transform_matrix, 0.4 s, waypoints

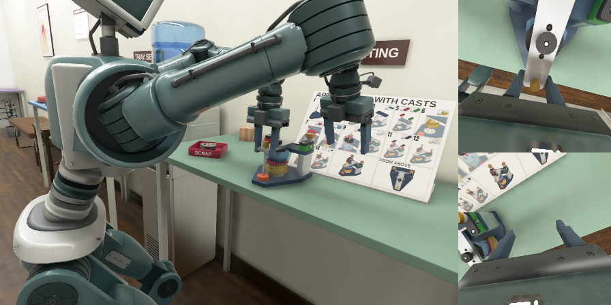R 548 -224 156, 31 6 -95, 16 -99 -1, 84. L 418 -59 107, 0 0 -100, 41 -91 0, 40. Base. Camera -4 -703 313, 41 87 -28, 91 -42 4
right matrix: 0.938 0.157 0.308 0.548 0.146 -0.988 0.056 -0.224 0.313 -0.007 -0.950 0.156; gripper: 0.084
left matrix: 0.911 0.413 -0.002 0.418 0.413 -0.911 -0.001 -0.059 -0.002 0.000 -1.000 0.107; gripper: 0.040
base: 0.000 0.000 0.000

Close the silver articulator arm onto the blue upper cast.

right matrix: 0.936 0.164 0.311 0.548 0.155 -0.986 0.056 -0.223 0.316 -0.005 -0.949 0.156
left matrix: 0.911 0.412 0.002 0.418 0.412 -0.911 -0.003 -0.059 0.000 0.004 -1.000 0.106; gripper: 0.062
